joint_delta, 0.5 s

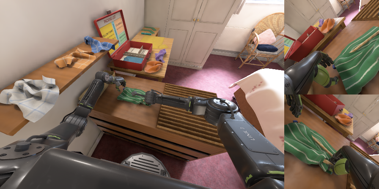R joints 69 6 -100 79 32 -68 95, 525 65 718, 1 9 -100, 100 -4 1, 0, tips 15 38 125, 22 51 126, 4 48 126, -12 47 122, -28 49 109. L joints 31 28 -12 80 41 -67 -14, 594 294 752, 5 -2 -100, -94 33 -6, 45, tips 15 -17 124, 21 -77 125, 4 -77 125, -13 -78 121, -28 -80 109. Torso joints 352. Base. Head 12 50. Camera 99 18 1316, 63 13 -77, 21 -98 0

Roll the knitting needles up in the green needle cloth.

Rt500511497i499492497m500497499r500500500l500500500 L551473483390506544446497t500499500i500501500m500501500r500501500l500502500 B500500500 E499500
